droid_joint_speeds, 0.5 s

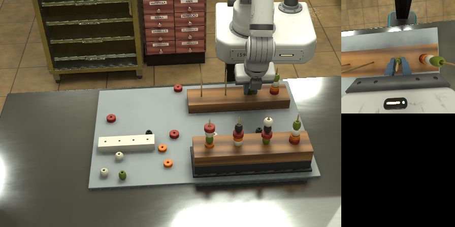R joints 3 27 121 -4 53 -5, 420 -28 958, -37 -4 -93, -9 100 0, 18. Torso joints 554. Camera 1651 -162 1930, -75 -7 -65, -6 100 -4

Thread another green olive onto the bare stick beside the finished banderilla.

[0.00, 0.00, -0.01, 0.00, 0.01, 0.00, 0.74, 0.000]
